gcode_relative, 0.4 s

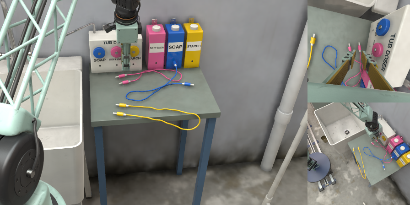R 723 577 89, 11 20 -97, 48 85 23, 26. Base. Camera -36 -528 926, 51 60 -62, 78 -62 4

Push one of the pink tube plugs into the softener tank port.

G91 G1 X-17.3 Y11.0 Z-12.8 A-1.2 B0.5 C5.6 S30.0
